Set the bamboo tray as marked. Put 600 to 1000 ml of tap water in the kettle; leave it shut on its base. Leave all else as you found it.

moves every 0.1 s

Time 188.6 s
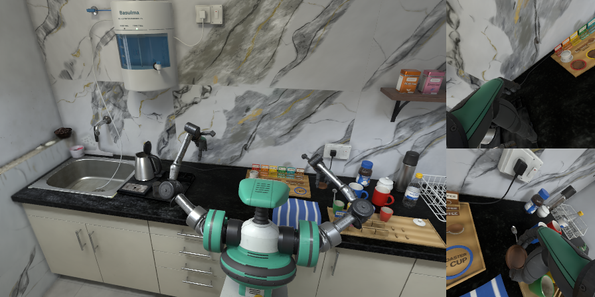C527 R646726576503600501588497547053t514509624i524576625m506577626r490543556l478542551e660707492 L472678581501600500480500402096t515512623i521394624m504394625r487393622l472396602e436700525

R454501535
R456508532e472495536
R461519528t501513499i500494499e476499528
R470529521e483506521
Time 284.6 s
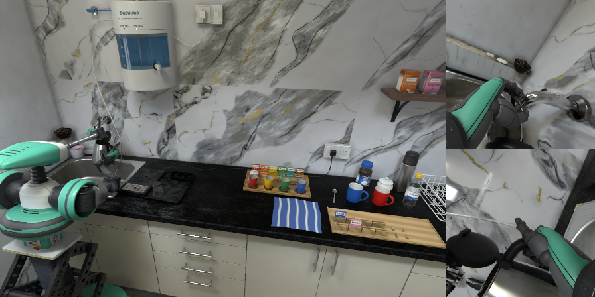C527 R293718692452480585586509551000t565596580i522537561m505539554r488539554l471546565e340718570 L272690694496542590600500505025t516471623i523430625m506432625r491460559l479460553e241686595

R501495500501500498500 L498499498500517499500l500499498e457500503
R500495501 L498499498500518499500t501473490i499515496m500516494r499499498
R501496501501500499500 L498499498500518499500t502469487i498517495m500518493r499499499l500499499
R500495501501500499500 L498498499500519499500t502466485i498519494m500520492
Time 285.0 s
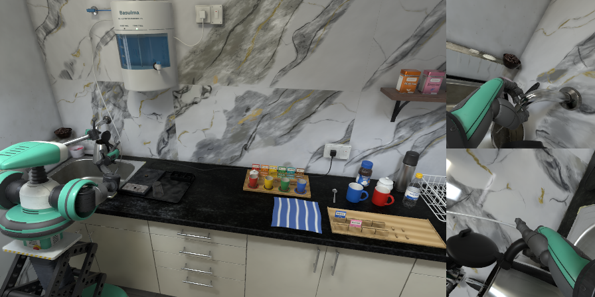C527 R294717693451481585586505551000t565596580i522537561m505539554r488539554l471546565e340717570 L272690694516542589598500483024t516471623i524430625m506432625r490459557l478458552e225687595

R501495500501500498500 L498498499500519500500t503464483i497520493m500521491r500498499
R500494500501500498500 L498498498500518500500t503465484
R501495501 L498498498500517499500m499521491
R501495501500501499500 L498497498501517499500e471501493
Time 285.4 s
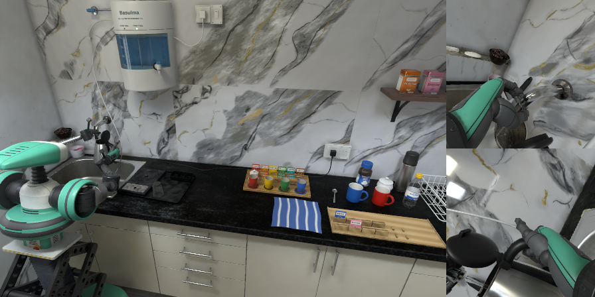C527 R294717693450482585586501551000t565596580i522537561m505539554r488539554l471546565e339717570 L272690694536543583592500461024t516470623i523430625m507432625r490457556l478458551e213688594

R501495500501501498500 L498498498501516499500
R500495500 L498498498500514499500
R500496499 L498498499500512499500
R500496499500500501500 L499498499500511499500
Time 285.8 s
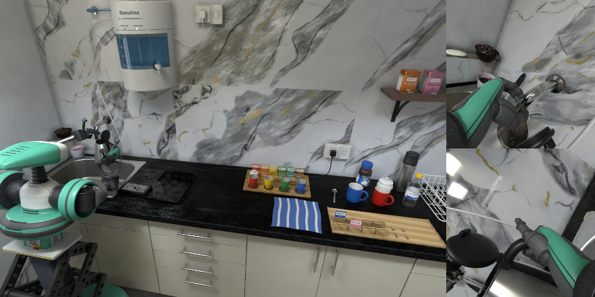C527 R294716694450482585587498550000t565596580i522537561m505539554r488539554l471546565e338716570 L272690694550542575583500445023t516470623i523431625m507433625r490457556l478458551e205689592

L499498498
hold
R500497498l500500499
hold
